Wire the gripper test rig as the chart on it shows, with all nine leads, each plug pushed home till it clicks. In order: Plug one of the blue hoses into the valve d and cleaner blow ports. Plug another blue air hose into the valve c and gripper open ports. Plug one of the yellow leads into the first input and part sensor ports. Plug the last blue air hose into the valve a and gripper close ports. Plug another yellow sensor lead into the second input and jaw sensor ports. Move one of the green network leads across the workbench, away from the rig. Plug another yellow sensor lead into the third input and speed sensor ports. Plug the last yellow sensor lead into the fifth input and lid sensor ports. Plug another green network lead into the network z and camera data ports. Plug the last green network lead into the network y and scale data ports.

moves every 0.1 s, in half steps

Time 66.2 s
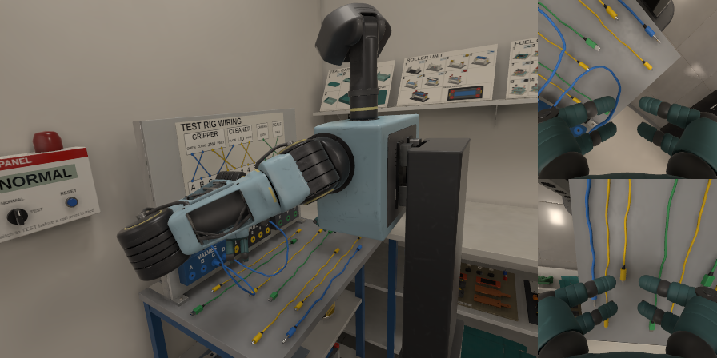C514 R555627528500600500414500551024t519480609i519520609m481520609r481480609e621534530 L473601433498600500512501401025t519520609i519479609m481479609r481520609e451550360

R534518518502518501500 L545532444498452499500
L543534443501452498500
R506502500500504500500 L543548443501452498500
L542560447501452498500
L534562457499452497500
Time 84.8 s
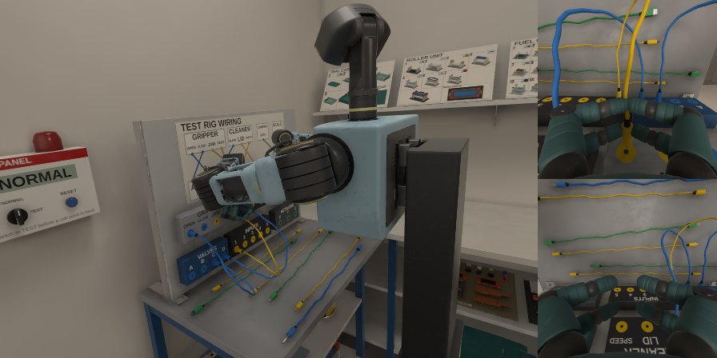C514 R510583524500600500440500420020t519482609i519518609m481518609r481481609e584542539 L466599499500600500440500420000t519505607i519495607m481489607r481511607e465544422

L491500507
L492500506
L492498504
L490498503
L492498504
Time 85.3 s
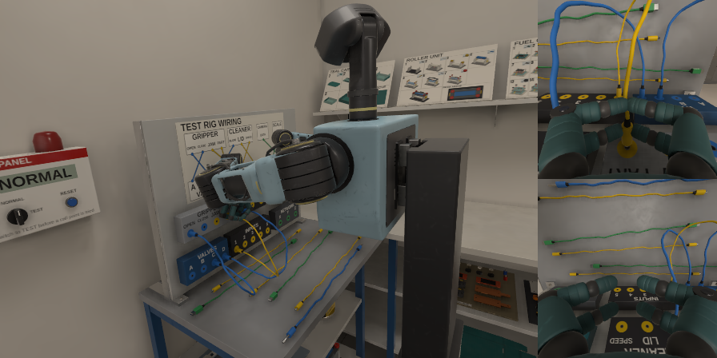C514 R510583524500600500440500420020t519482609i519518609m481518609r481481609e584542539 L465599501500600500440500420000t519505607i519495607m481489607r481511607e467544424

L493498502
L492500504
L490500505
L487500506
L485500507
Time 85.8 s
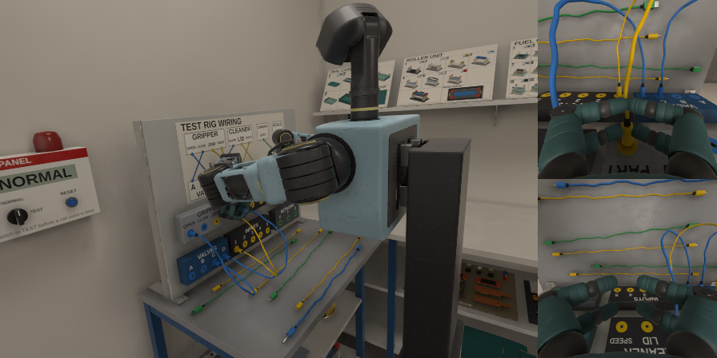C514 R511583524500600500440500420020t519482609i519518609m481518609r481481609e584542539 L464598502499600500440500420000t519505607i519495607m481489607r481511607e468543425

L485500507
L482500509
L482500510
L485500507
hold
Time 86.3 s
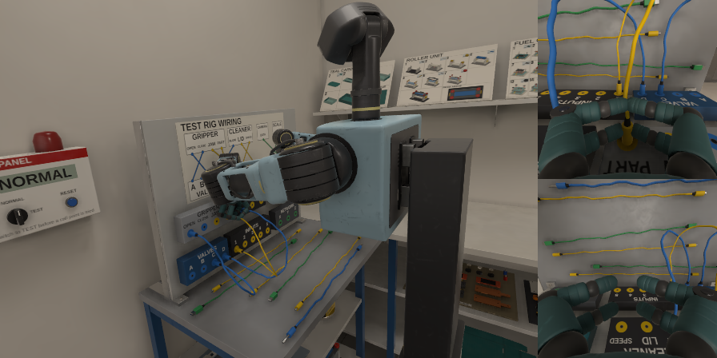C514 R511583523500600500440500420020t519482609i519518609m481518609r481481609e584542539 L463598502499600501440500420000t519505607i519495607m481489607r481511607e469543427

L487502508
hold
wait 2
R509512505498508499500t500498500i500502500m500502500r500499500 L496500501i500516484
R524522504498518499500 L501498496500500500500t500494494i500510490m500513489r500486489
R547534506498530499500 L504498495t500505499i500497498m500502497r500498497
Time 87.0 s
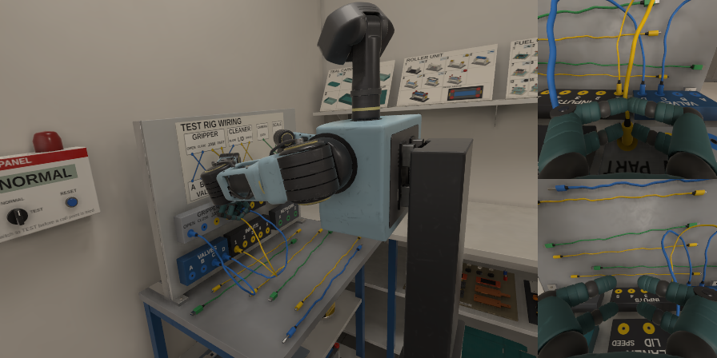C514 R512584524500600500437500422022t519480609i519519609m481519609r481481609e586542539 L463598502499600501440500420000t519506607i519494607m481489607r481511607e469543426

R564542503500540500500r500499500 Lt500513502i500487502m500492501r500507501
R578546502500546500500 Lt500514503i500485503m500491502r500509502
R585546500500550500500 L504494495t500511502i500486503m500491502r500509502
R587548501500550500500 L508476490t500504501i500494501m500495501r500505501
R585548500501550498500 L514456484m500499500r500501500e487478495
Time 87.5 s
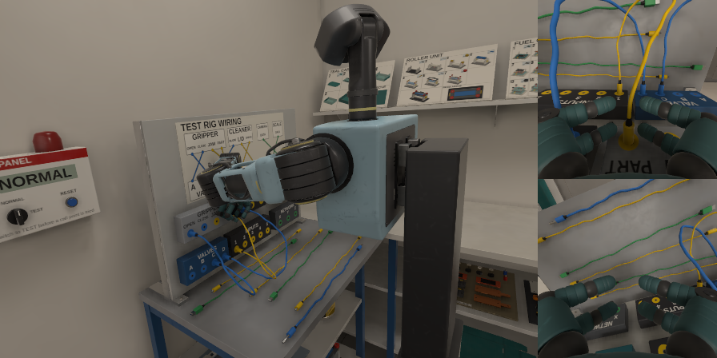C514 R526593526499600500417499445024t519480609i519520609m481520609r481480609e603540537 L463598503499600501440500420026t519521609i519479609m481479609r481521609e467543425

R582548501501550498500 L537444466
R582550503501550498500 L564446444
R581550505498550499500 L580460422498492499500
R583550506498550499500 L585476407498482499500
R583548506500550500500 L575496401499468497500
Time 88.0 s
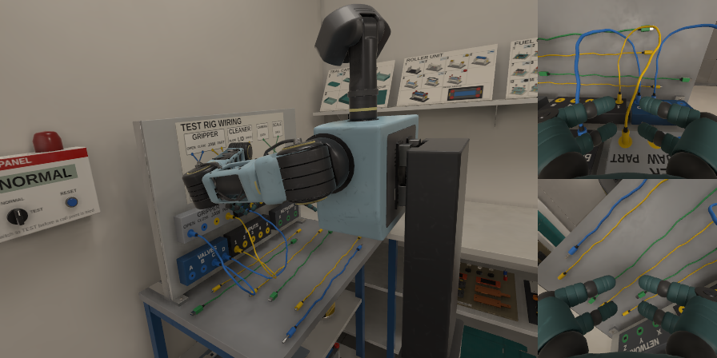C514 R543604527499600500403499476024t519480609i519520609m481520609r481480609e618534531 L475588492498600501443500418025t519520609i519479609m481480609r481520609e460542417

R583550506500550500500 L560512400499460497500
R583550506500550500500 L549524401499454497500
R582550507500550500500 L544528403499452497500e476530441
R582550507501550498500 L542528404497450497500
R581548509501550498500 L542528404497450497500
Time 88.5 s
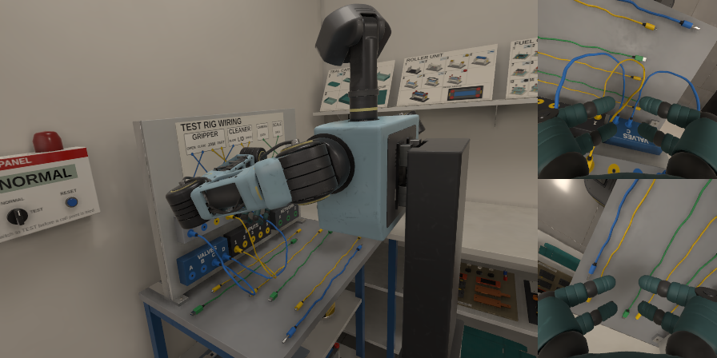C514 R559614529499600500401499511024t519480609i519520609m481520609r481480609e628525525 L485592474498600502470501405025t519520609i519479609m481480609r481520609e454548404

R581548509500550500500 L542530404497450497500
R583548510500550500500e524476474 L542530404499452497500
R581548509500550500500 L540530404498452499500
R579548511501548498500 L540528404498452499500
R567540509501542498500 L539528406498450499500
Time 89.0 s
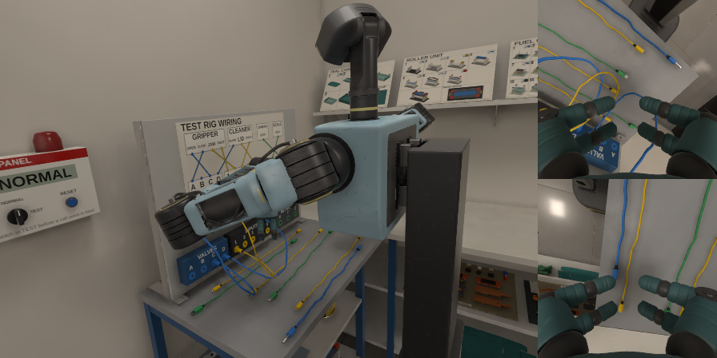C514 R575624532500600500410500545024t519480609i519520609m481520609r481480609e633520520 L493598456499600501503501400025t519520609i519479609m481480609r481520609e452554392

R553530506501532498500 L539530406499450497500
R533518503502520501500 L539536408499450497500
L537542405499452497500
L537560407498452499500
L536576409498454499500
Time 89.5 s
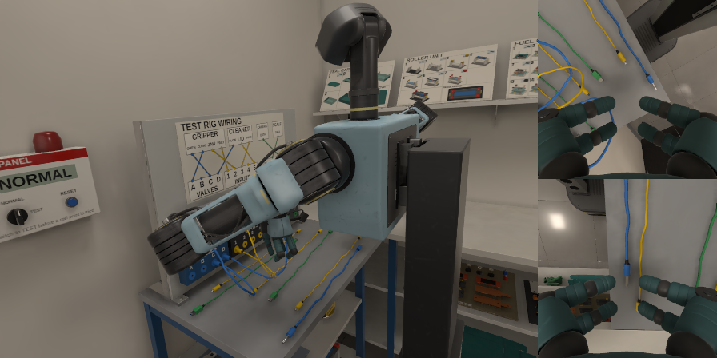C514 R582629533500600500418500557024t519480609i519520609m481520609r481480609e634518519 L501606437500600500536501407025t519520609i519479609m481480609r481520609e454561378

L533592416498454499500
L529596423500456500500
L520578441500456500500
L511552462500454500500
L504536482501454498500
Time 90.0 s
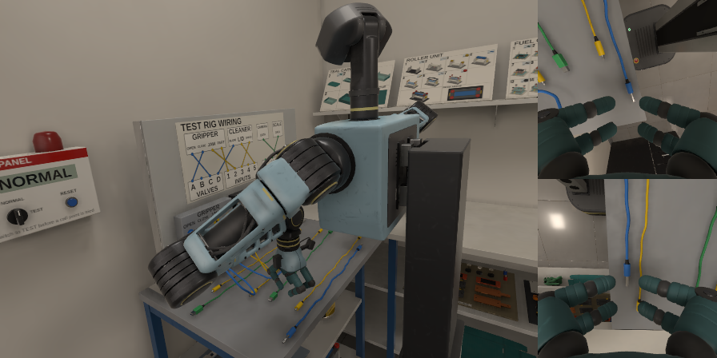C514 R582629533500600500418500557024t519480609i519520609m481520609r481480609e634518519 L506622424500600500564500423025t519520609i519479609m481480609r481520609e459567365

L500530494501454498500
L498532499500462500500
L498530499500470500500e506508496
L498522499
L499512497502492501500
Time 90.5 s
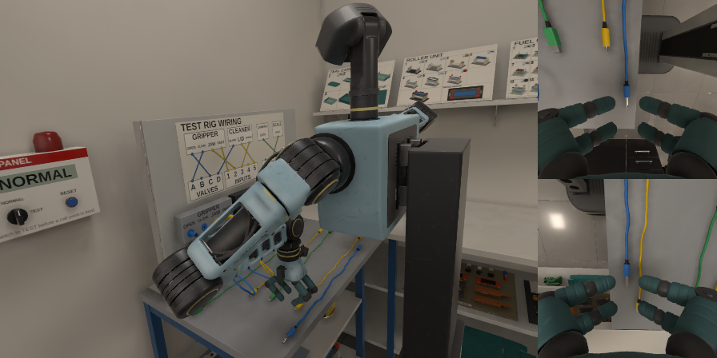C514 R582629533500600500418500557024t519480609i519520609m481520609r481480609e634519519 L506628424500600499581499441025t519520609i519479609m481480609r481520609e461570363

hold
hold
hold
R498522493 L503522503
R496548488 L506548506
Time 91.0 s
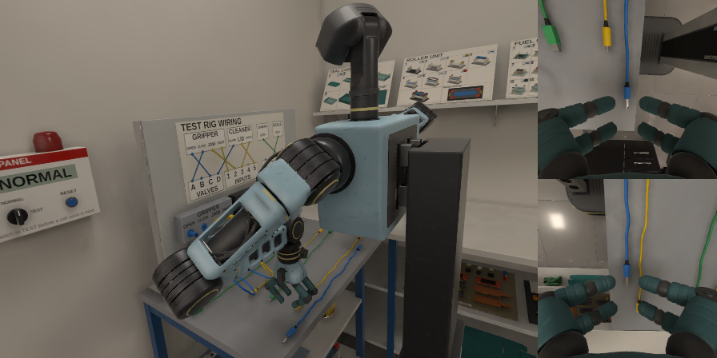C514 R582630532500600500418499557024t519480609i519520609m481520609r481480609e633519519 L506630424500600500582500442025t519520609i519479609m481480609r481520609e461570362

R491584482 L509584512
R490604480 L510604514
R491604482500500500500 L507604511
R496588486 L505590504
R499566491 L503568499
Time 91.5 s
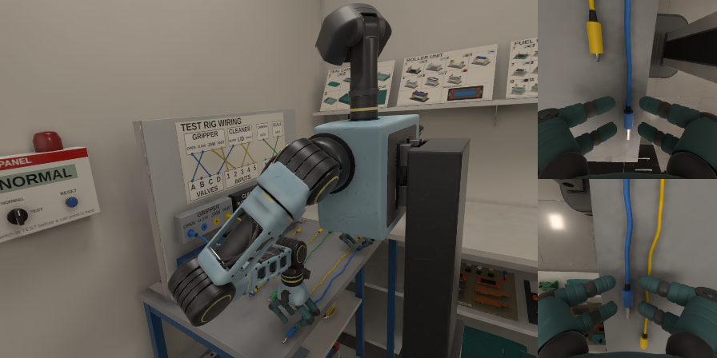C514 R580649530500600500418500557024t519480609i519520609m481520609r481480609e626531526 L507649427500600499582500442025t519520609i519479609m481480609r481520609e465576365

R500546494 L501550496
R499528496 L501530496
hold
R501504498
R501502498
Li500501501
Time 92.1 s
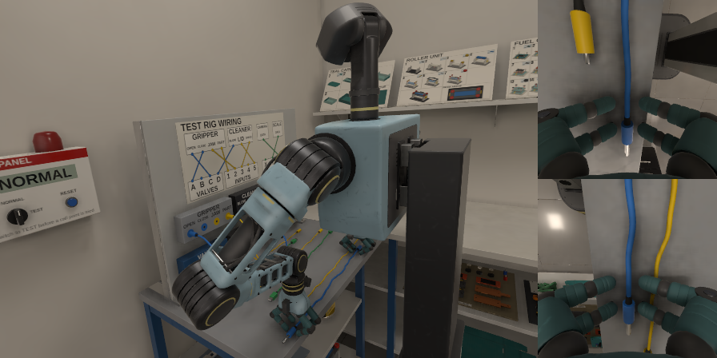C514 R580654529500600500418500557023t519480609i519520609m481520609r481480609e624536528 L508654426500600500581500442024t519520609i519480609m481480609r481520609e467577365

hold
Rt500505500i500495500m500495500r500504500 Lt500495501i500505501m500505501r500495501
R501504498 L499506497
R501506498r500504500 Lt500495500i500505500
R500506500t500504501i500496501m500496501r500504501 L498508499t500495500i500505500m500505500r500495500
R500506500t500504501i500496501m500496501r500504501 Lt500495500i500505500m500505500r500495500
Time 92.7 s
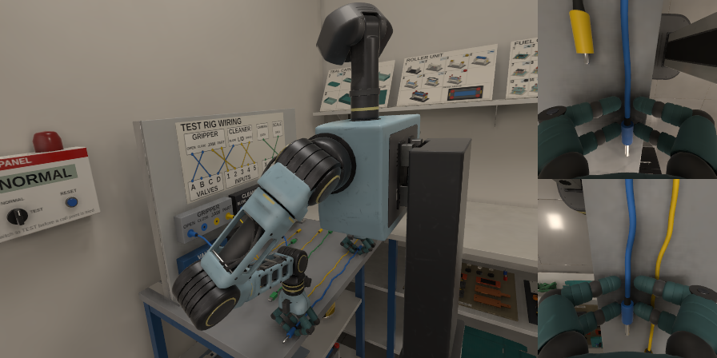C514 R581654529500600500418500557011t519487608i519514608m481515608r481485608e624536528 L508654426500600500581500442010t519513608i519486608m481486608r481514608e467577365

Rt500504501i500496501m500496501r500504501 L498508499t500495501i500504501m500502501r500498501
Rt500504501i500496501m500501501r500499501 Lt500496501i500504501m500499501r500501501
Rt500504501i500496501 Lt500496501i500504501
Rt500504501i500496501 Lt500495500i500505500
Rt500505501i500495501 Lt499500500i500501500m500500501r500500501
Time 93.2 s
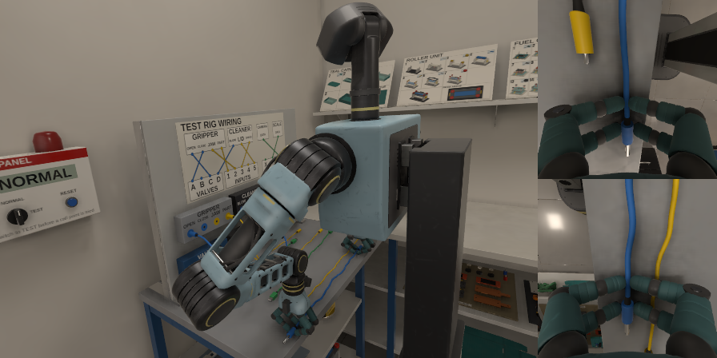C514 R581654529499600500418499557003t519491609i519510609m481515609r481485609e624536528 L508654426500600501581500442003t519508609i519489609m481486609r481514609e467577365

Rt500502498i500496497m500495498r500504498 Lt500495496i500509494m500509495r500491495
Rt500508493i500487490m500486491r500514491 Lt500490491i500516486m500517487r500483487
Rt500513488i500480482m500480483r500520483 Lt500486488i500521480m500521481r500479481
Rt500514488i500480481m500480482r500520482 Li500520481m500520482r500480482
R500498500r500519483 L498498499t500487489i500520482m500519483r500481483e494496504
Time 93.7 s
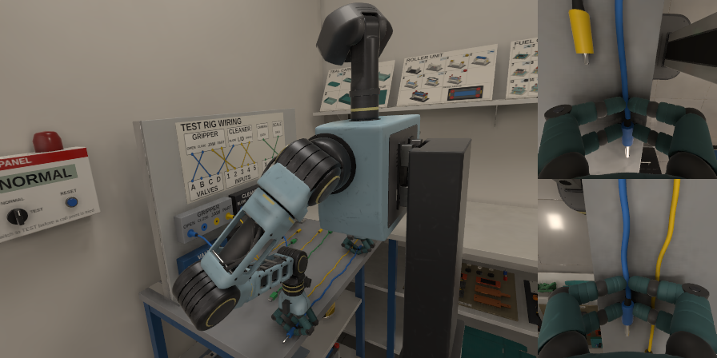C514 R581654529500600500418500557001t519492608i519509607m481512607r481488607e624536528 L508654426500600500581500442001t518508607i519491607m481488607r481512607e467578365

R498484499 L498486499
R498466499 L500466500
R497444497 L503444499
R498434493 L504436499
R501438492 L503440499
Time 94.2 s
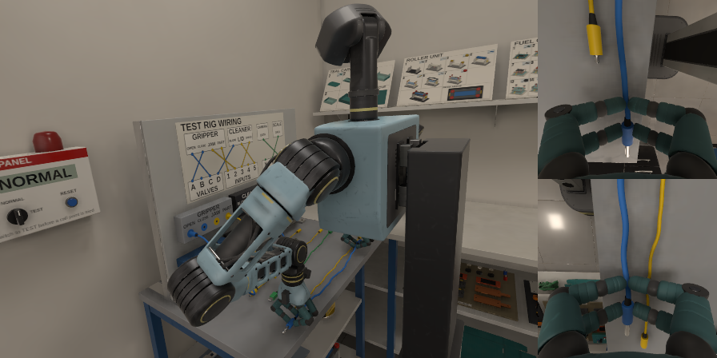C514 R580646529500600500418500557000t519492608i519509607m481512607r481488607e626531526 L508646427500600500581500442001t518508607i519491607m481488607r481512607e465576365

R499454496 L502456501
R499474497 L500474500
hold
hold
hold
L501500496
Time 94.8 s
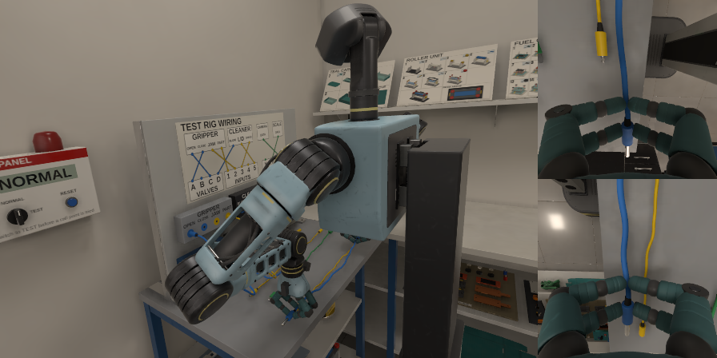C514 R580642529500600500418500557000t519492608i519509607m481512608r481488607e628527525 L508641427500600500581500442000t518508607i519491607m481488607r481512607e464575365

hold
hold
hold
L501502498
hold
hold
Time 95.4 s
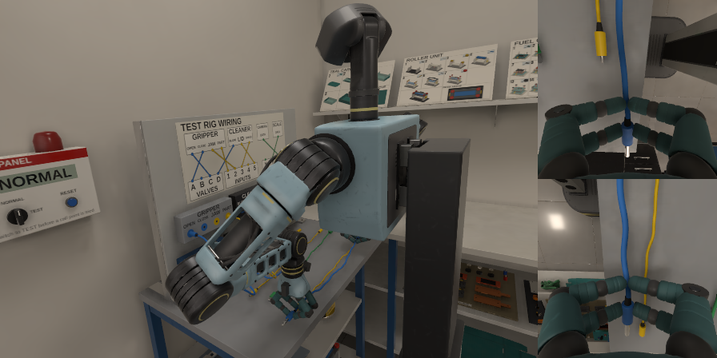C514 R580642529500600500418500557000t519492608i519509607m481512608r481488607e628527525 L508642427500600500581500442000t518508607i519491607m481488607r481512607e464575366

hold
R484486490500492500500 L501482496500508500500
R467470484500484500500 L503462497502518501500
R441450475500472500500 L504434495504530501500e479476505
R423436467500464500500 L505418493506538502500e474468508
R409426462500458500500 L505422491506544502500
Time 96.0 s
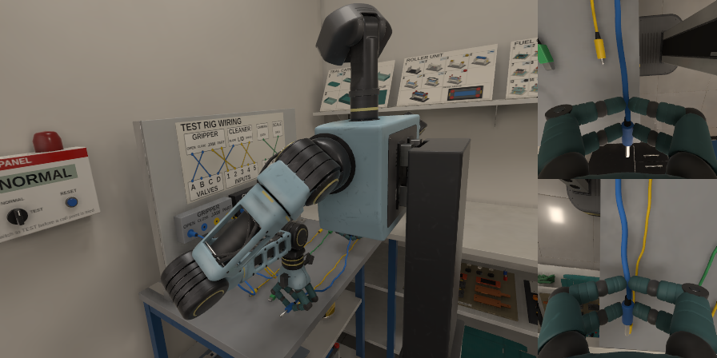C514 R574637527500600500413500549000t519492608i519508607m481512608r481488607e628528525 L508635427500600501575501434000t518508607i519491607m481488607r481512607e462572366

R406422461500456500500 L505436491506548502500
R403422462500456500500 L501462492504548501500
R403420462500456500500 L493478495504548501500
R401420461500454500500 L471478505506548502500
R401420461500454500500 L447466513506550502500
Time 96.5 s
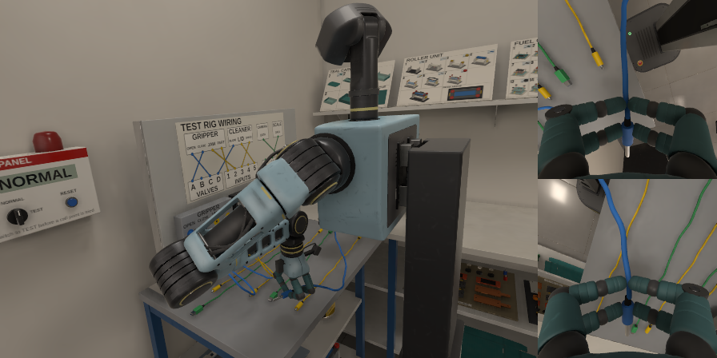C514 R554620519500600500402500518000t519492608i519508607m481512608r481488607e622533529 L508625426499600506547505412000t518508607i519491607m481488607r481512607e458567366

R399420461500452500500 L425448520506548502500
R398422458500452500500i500481483e411544537 L410434526506548502500
R395428455500452500500 L406418527506546502500
R392436452500452500500 L406408527506544502500
R389442447500452500500 L409402525505544504500
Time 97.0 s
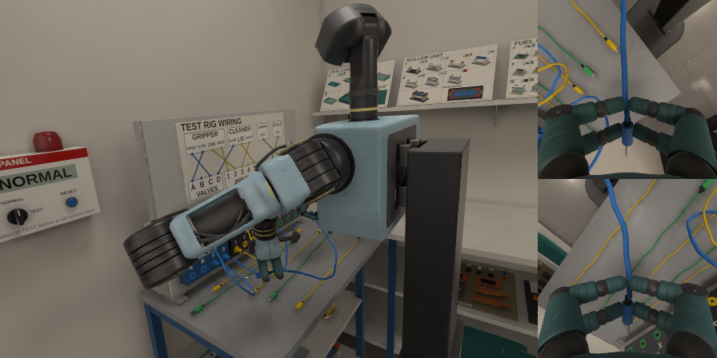C514 R535606512500600500401500489000t519492608i519508607m481512608r481488607e605542536 L493613431501600509519509402000t518508607i519491607m481488607r481512607e452553360

R386448443500452500500 L407404525505544504500
R387452442500452500500 L403420523505544504500
R387456442499452502500 L398438524506546502500
R389458440499454502500 L393456522506548502500e497462484
R389458442501454503500 L391466521506548502500
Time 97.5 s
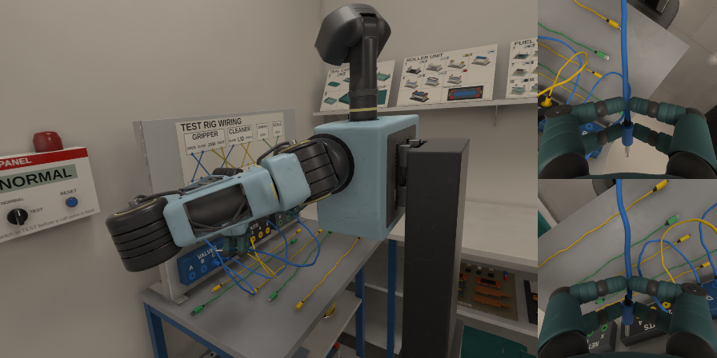C514 R510596500501600500411500454000t519492608i519508607m481512608r481488607e576548537 L471596436503599513484513402000t518508607i519491608m481488607r481512607e451543355

R391458443501454503500 L388474523506548502500
R392460445501454503500e378484462 L388476523505548504500
R392460445499454502500e384476455 L388478523507548505500
R395462449499456502500 L393486522507548505500i500519482
R411466456499462502500 L407520518509540503500
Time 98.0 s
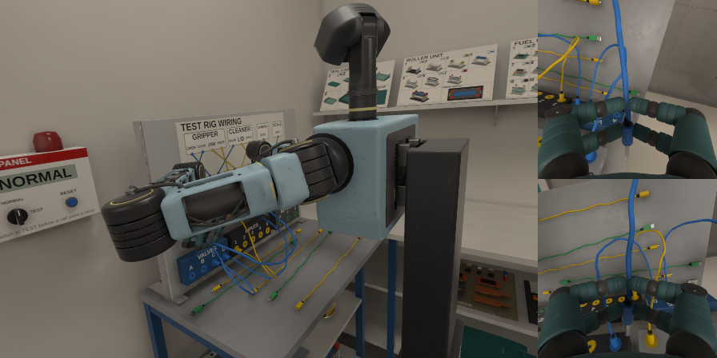C514 R488588489501600500430501428000t519492608i519508607m481512608r481488607e552545529 L448592441506599515453516413000t518508607i519491608m481488607r481512607e450539356

R432474466499472502500 L429560515509532503500
R459482479501482503500 L457600508511518504500
L482624504511508506500
L497636501511502504500
L506640502509500503500
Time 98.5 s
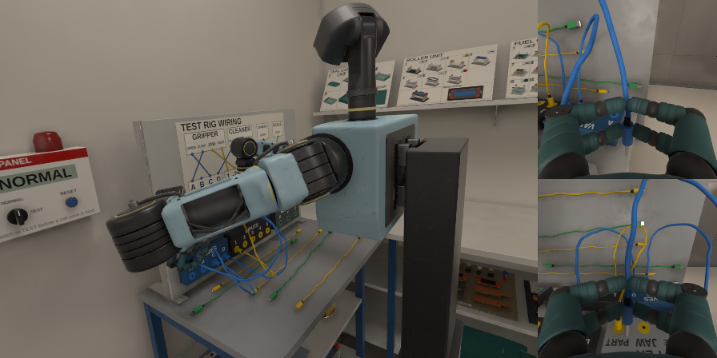C514 R478584484501600500440501420000t519492608i519508607m481512608r481488607e543542523 L438610443507598521441521422000t518508607i519491608m481488607r481512607e451545358

R504500501499500502500 L510636508509500503500
L515624518509500503500
L525594536e505542540
L533564552e501532551
L535538563
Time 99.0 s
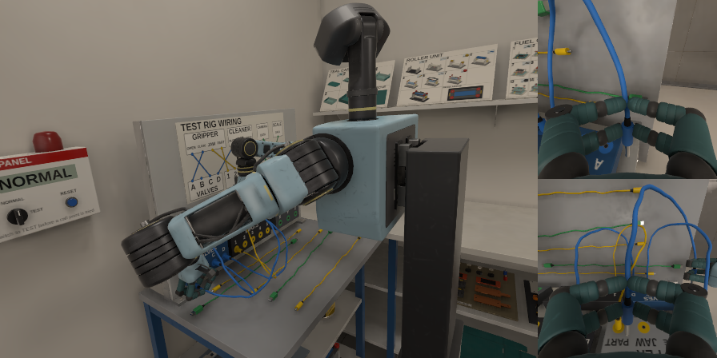C514 R478584484500600500440500420000t519492608i519508607m481512608r481488607e543542524 L440632448507596526441524423000t518508607i519491607m481488607r481512607e452554363

L532524566
L516518557
L501514545
L495508528
hold
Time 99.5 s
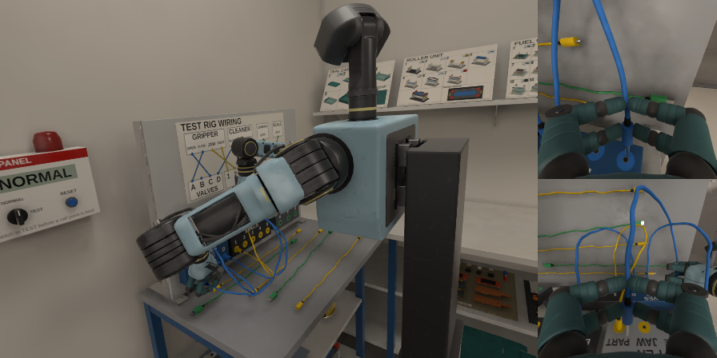C514 R479584484500600500440500420000t519492608i519508607m481512608r481488607e543542524 L442636459506596526441524423000t518508607i519491607m481488607r481512607e452558373

hold
hold
hold
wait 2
R506498502 L504498501
hold
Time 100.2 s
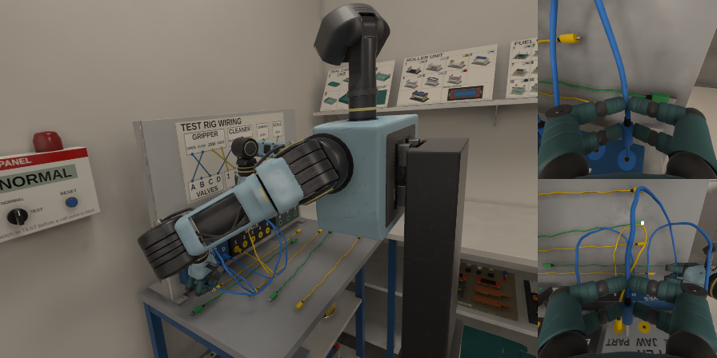C514 R479584484500600500440500420000t519492608i519508607m481512608r481488607e543542524 L442636460506596526441524423000t518508607i519491607m481488607r481512607e452558374

hold
hold
L502498501
hold
R502500501
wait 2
L502498501500498500500
L499500504
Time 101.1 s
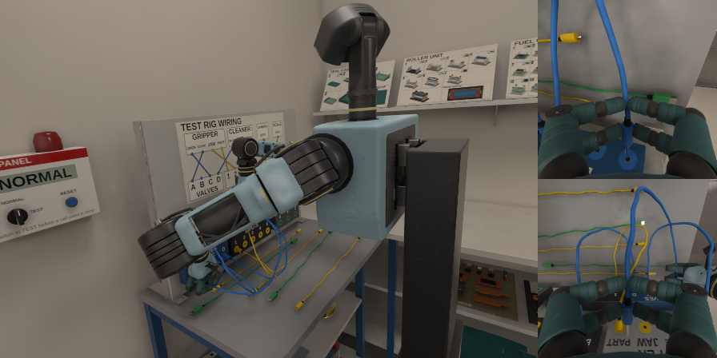C514 R479584485500600500440500420000t519492608i519508607m481512608r481488607e543542524 L442636460506596526441524423000t518508607i519491607m481488607r481512607e452558374

L495500507
L493502508500498500500
L491500507
L493500508
L494498506
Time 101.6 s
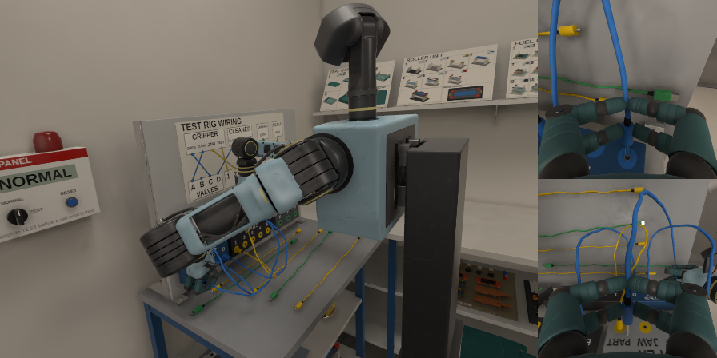C514 R479584485500600500440500420000t519492608i519508607m481512608r481488607e543542524 L440637461506596526442525422000t518508607i519491607m481488607r481512607e452559376

L494498506
L494496504
L495494502
L497492501
L497492501
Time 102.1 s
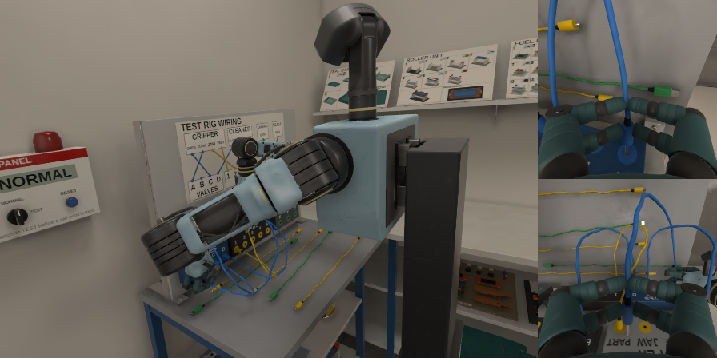C514 R479584485500600500440500420000t519492608i519508607m481512608r481488607e543542524 L439636462506596526442525422000t518508607i519491607m481488607r481512607e452559377

L495492502
L494494504
L492494506
L491496507
L488496511
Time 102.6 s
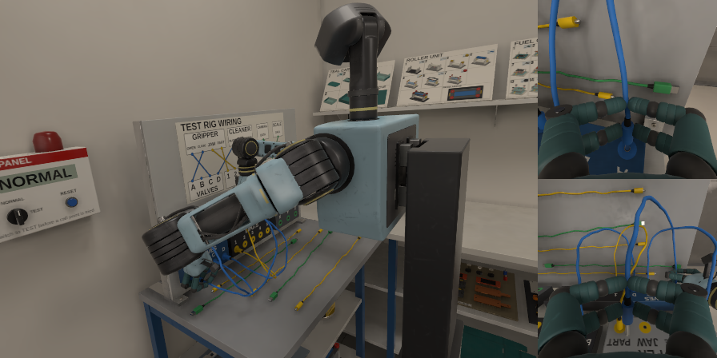C514 R479584484500600500440500420000t519492608i519508607m481512608r481488607e543542524 L438635463506596526442524423000t518508607i519491607m481488607r481512607e452558378

L487498512
L485498512
L488498511
L488498511
L485498514
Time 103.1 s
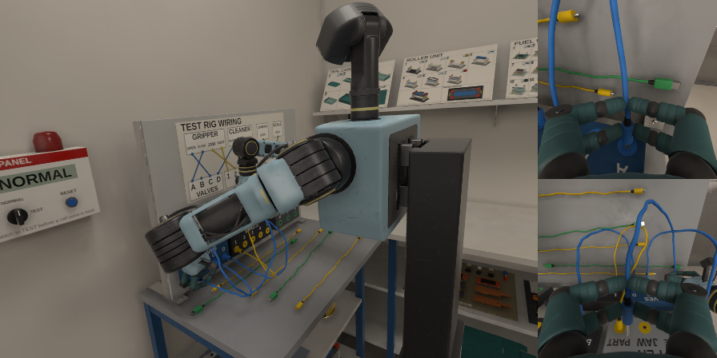C514 R479584484500600500440500420000t519492608i519508607m481512608r481488607e543542524 L436635464506596526442525422000t518508607i519491607m481488607r481512607e453559380

L481500517
L479500518
L479498518
L482500515
L487498512
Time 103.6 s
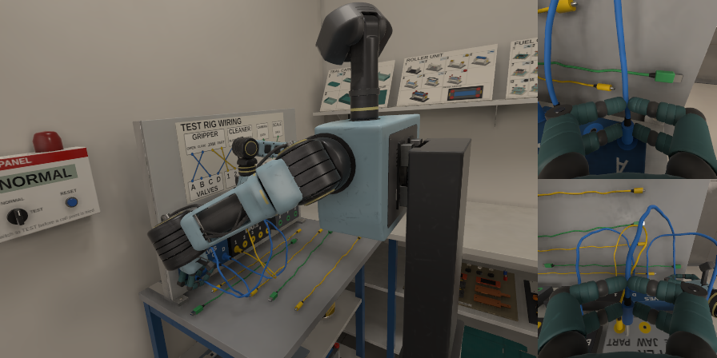C514 R479584484500600500440500420000t519492608i519508607m481512608r481488607e543542524 L434635466506596526442524422000t518508607i519491607m481488607r481512607e453559382

hold
hold
hold
L496498505i500519483
L504498499t500491493i500514488m500514488r500485488
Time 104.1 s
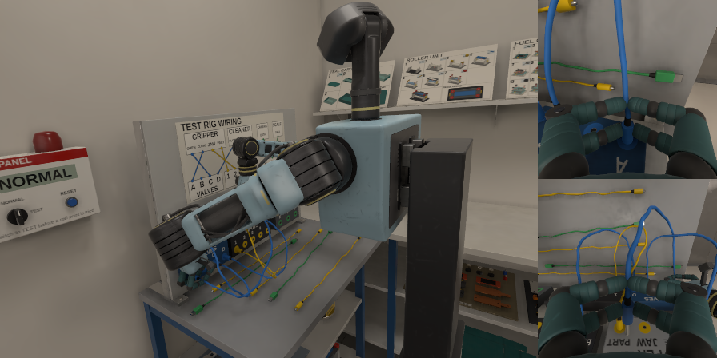C514 R479584484500600500440500420000t519492608i519508607m481512608r481488607e543542524 L434635466505596526442525422000t518508607i519491607m481489607r481512607e453559383

L505498498t500501498i500503496m500504496r500495496
Lt500509501i500493501m500495501r500504501
Lt500510502i500491502m500494502r500506502
L505494498t500510503i500490503m500494502r500506502
L510480491500500500500t500504501i500494501
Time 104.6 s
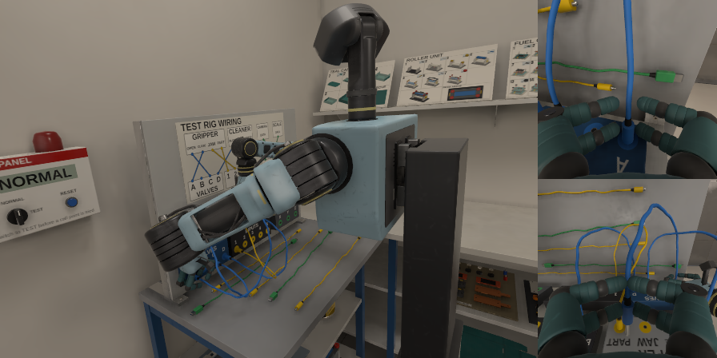C514 R479585485500600500440500420000t519492608i519508607m481512608r481488607e543542524 L434635466506596526442525422020t518519609i519483609m481483609r481518609e452559381

L514464477i500498500m500498500r500501500
L531460454495500502500t500499500
L541468432488500504500t500499500e488472443
L527478416476500509500m500501500
L503480412468500514500
